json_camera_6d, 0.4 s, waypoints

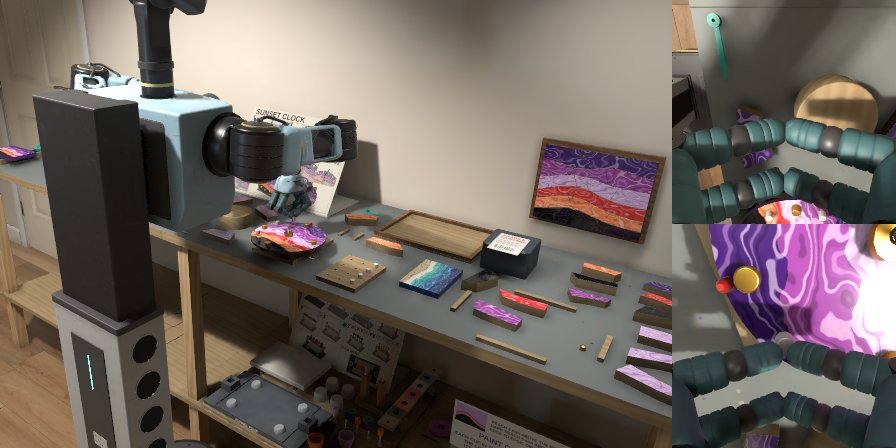R -131 -15 1616, -5 94 35, -75 19 -63, 2, tips 19 -8 109, 19 10 109, -19 6 108, -19 -6 108. L -352 -107 1618, -4 93 38, 57 -29 77, 0, tips 19 7 108, 19 -6 108, -19 -6 108, -19 7 108. Base. Camera 649, 4 -93 -38
{"right": {"position": [-0.131, -0.015, 1.616], "rotation": [0.655, 0.289, -0.698, -0.754, 0.195, -0.627], "gripper": 0.002, "thumb": [0.019, -0.008, 0.109], "index": [0.019, 0.010, 0.109], "middle": [-0.019, 0.006, 0.108], "ring": [-0.019, -0.006, 0.108]}, "left": {"position": [-0.352, -0.107, 1.618], "rotation": [-0.820, -0.244, 0.518, 0.571, -0.288, 0.769], "gripper": 0.000, "thumb": [0.019, 0.007, 0.108], "index": [0.019, -0.006, 0.108], "middle": [-0.019, -0.006, 0.108], "ring": [-0.019, 0.007, 0.108]}, "base": [0.000, 0.000, 0.000]}

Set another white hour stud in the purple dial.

{"right": {"position": [-0.131, -0.011, 1.618], "rotation": [0.655, 0.290, -0.698, -0.754, 0.195, -0.627], "gripper": 0.000, "thumb": [0.019, -0.004, 0.107], "index": [0.019, 0.002, 0.104], "middle": [-0.019, 0.001, 0.105], "ring": [-0.019, -0.001, 0.105]}, "left": {"position": [-0.352, -0.107, 1.618], "rotation": [-0.820, -0.245, 0.518, 0.571, -0.288, 0.768], "gripper": 0.000, "thumb": [0.019, 0.007, 0.108], "index": [0.019, -0.004, 0.108], "middle": [-0.019, -0.005, 0.108], "ring": [-0.019, 0.005, 0.107]}, "base": [0.000, 0.000, 0.000]}
